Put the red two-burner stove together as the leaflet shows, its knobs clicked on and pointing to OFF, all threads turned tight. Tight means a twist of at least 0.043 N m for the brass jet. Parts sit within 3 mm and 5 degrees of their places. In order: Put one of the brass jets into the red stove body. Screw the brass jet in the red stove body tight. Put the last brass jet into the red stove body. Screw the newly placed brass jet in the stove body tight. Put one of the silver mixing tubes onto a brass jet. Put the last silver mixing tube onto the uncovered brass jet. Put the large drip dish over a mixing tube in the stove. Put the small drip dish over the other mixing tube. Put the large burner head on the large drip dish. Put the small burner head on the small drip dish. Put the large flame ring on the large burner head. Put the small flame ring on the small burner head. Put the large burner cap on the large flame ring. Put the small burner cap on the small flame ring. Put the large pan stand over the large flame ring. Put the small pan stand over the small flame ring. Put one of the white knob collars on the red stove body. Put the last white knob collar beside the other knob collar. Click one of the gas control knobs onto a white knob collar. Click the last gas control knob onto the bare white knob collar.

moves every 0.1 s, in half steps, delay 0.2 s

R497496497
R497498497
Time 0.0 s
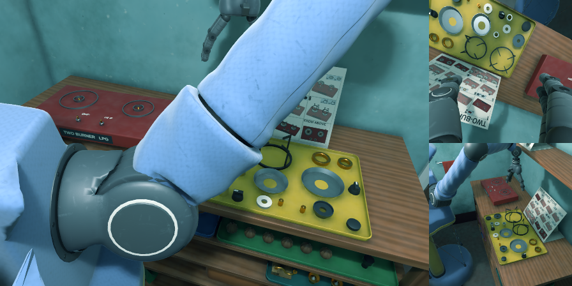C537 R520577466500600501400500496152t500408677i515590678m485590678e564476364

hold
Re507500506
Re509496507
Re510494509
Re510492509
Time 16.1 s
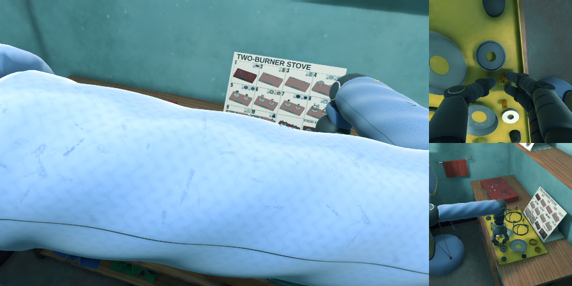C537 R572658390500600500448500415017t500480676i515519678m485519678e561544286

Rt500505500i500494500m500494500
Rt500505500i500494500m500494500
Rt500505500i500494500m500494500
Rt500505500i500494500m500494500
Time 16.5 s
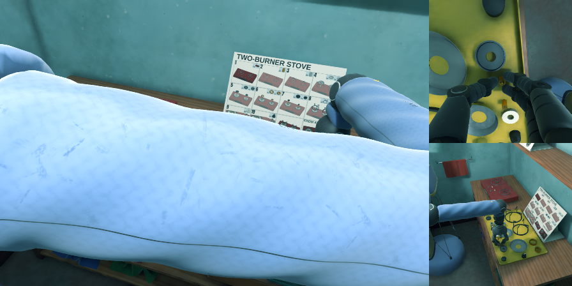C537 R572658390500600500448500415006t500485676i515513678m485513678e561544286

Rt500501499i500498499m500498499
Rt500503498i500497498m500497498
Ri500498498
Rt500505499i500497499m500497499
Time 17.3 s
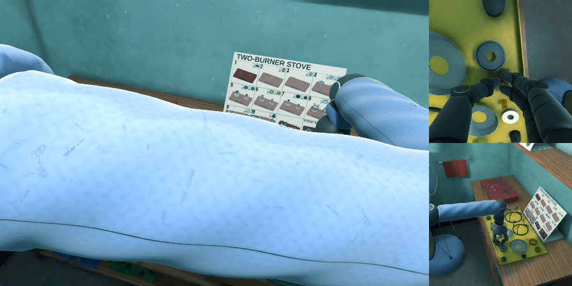C537 R572658390500600500448500415000t500488677i515509678m485510678e561544286

R499452499
R497450500
R496458499e503484506
R499470499e503482506
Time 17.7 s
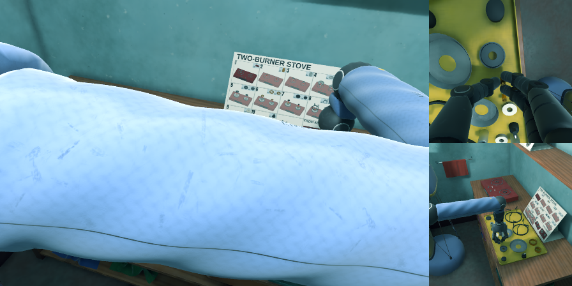C537 R572650390500600501448501415000t500488677i515510678m485510678e561542285

R499482499e501492504
hold
hold
hold
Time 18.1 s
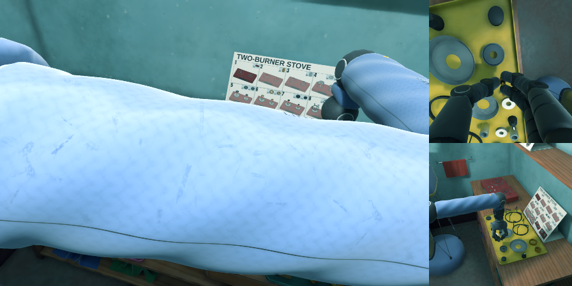C537 R572646390500600500448500415000t500488677i515510678m485510678e562539285

R492482503500498500500
R483468509500494500500e503482511
R463468520499486499500e504476524
R443478531499478499500e504478535
R428484541500472500500e503488542
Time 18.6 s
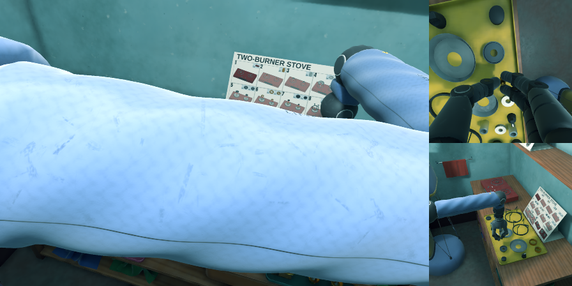C537 R571643391500600500450500414000t500488677i515510678m485510678e562537285

R421484545500468500500e501498549
R414484550499464501500e501502558
R400484558499460501500e500504568
R394484561500458500500e497502576
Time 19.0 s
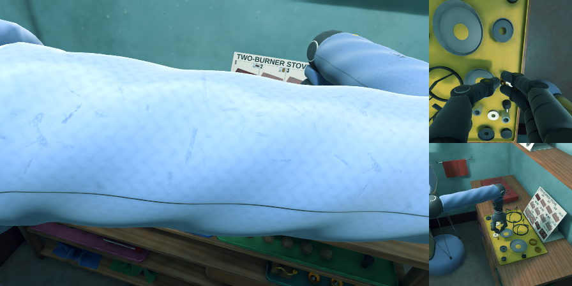C537 R557639399501600500467500405000t500488677i515510678m485510678e563534294

R391486564500456500500e494494585
R391488564499456501500e492494588
R391488564499456501500e487496592
R391488564500458500500e483492596
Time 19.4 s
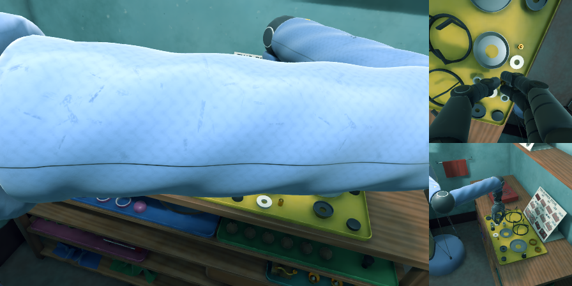C537 R535636413501600500499500400000t500488677i515509678m485510678e562533311

R391488564500458500500e479492598
R393488562500456503500e475496596
R394488561500456503500e469496599
R397490561500458500500e463470605
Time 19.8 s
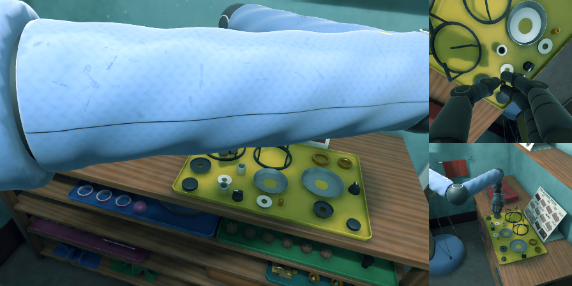C537 R512635427501600500531500405000t500488677i515509678m485510678e558532333

R397490561500458500500e456430609
R394488561501458501500e445402612
R394488561501458501500e438414608
R394488561501458501500e434450600
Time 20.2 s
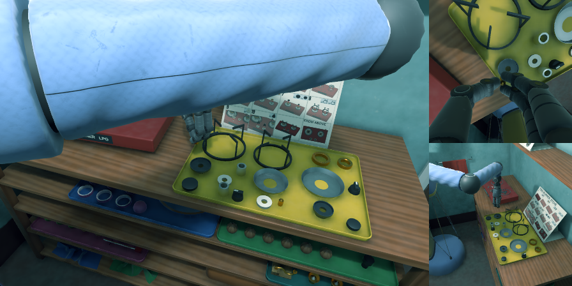C537 R489633441501600499560499420000t500488677i515509678m485510678e550523357

R393490562501456501500
R394488564501456501500
R394488564500456500500
R391492564500456500500
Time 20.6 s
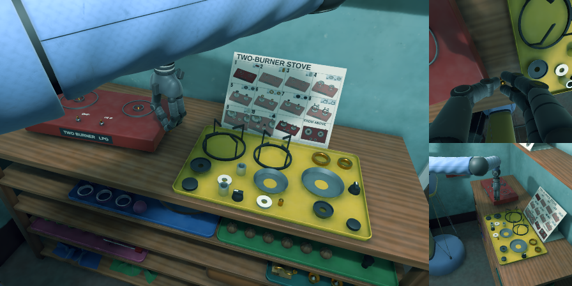C537 R466632455501600500583499444000t500488677i515509678m485510678e535510381

R390494565501458501500e418494582
R390494565501456501500e412492579
R394494564501456501500e410492574
R391498564501456501500e402500572
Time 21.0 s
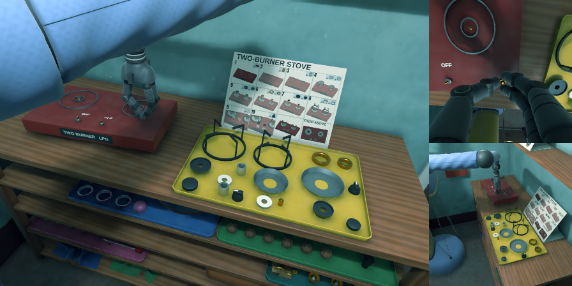C537 R443630470501600499597499474000t500488677i515509678m485510678e517509401

R391498564503456500500
R391500564503456500500
R391502564501456501500
R394506564500458500500
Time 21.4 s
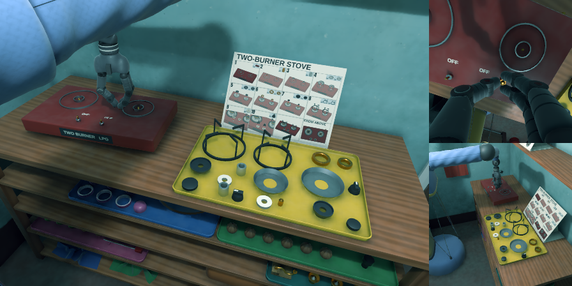C537 R420630484500600499600500507000t500488677i515509678m485510678e495507417

R395508562503458500500
R398510559503460500500
R410510554503464500500
R422510544501468501500
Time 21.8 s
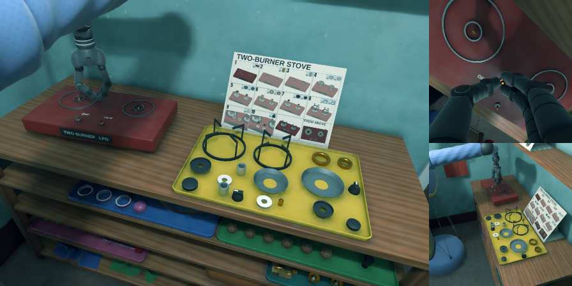C537 R396632498501600499592500539000t500488677i515509678m485510678e470508429

R439508535501474501500
R453508527503482500500
R467504518503488500500
R477502511503492500500
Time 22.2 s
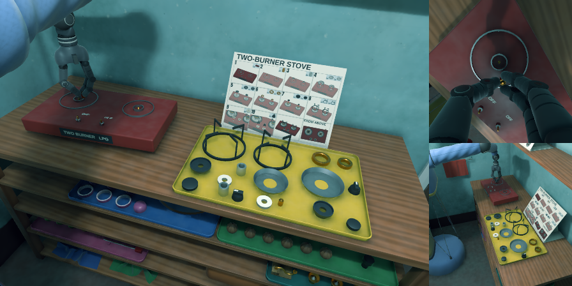C537 R379634509500600499580500560000t500488677i515509678m485510678e449509435

R486500506501494501500
R490500501
R496500501501498499500
hold
